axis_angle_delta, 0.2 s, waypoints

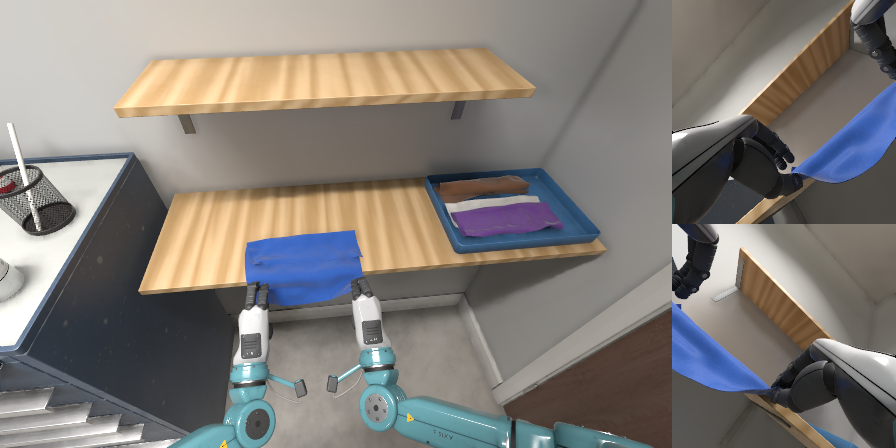R 469 -92 3, 93 -1 -38, 38 -1 93, 0, tips 15 39 125, 20 49 125, 6 46 125. L 470 102 5, 93 -1 -36, -36 1 -93, 18, tips 15 -26 125, 21 -59 126, 4 -59 126. Base. Camera 140 -9 562, 67 -8 -74, -12 -99 0

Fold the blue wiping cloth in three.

right thumb: 0.3 2.5 -1.0; index: -0.1 -1.7 -0.8; middle: -0.1 -0.8 -0.5
left position: -0.1 0.0 -0.3; rotation: -0.62 0.79 0.02 0.7; gripper: 0.7; thumb: 0.0 -0.7 0.0; index: 0.0 0.6 0.0; middle: 0.0 0.6 0.0
base: 0.0 0.0 0.0
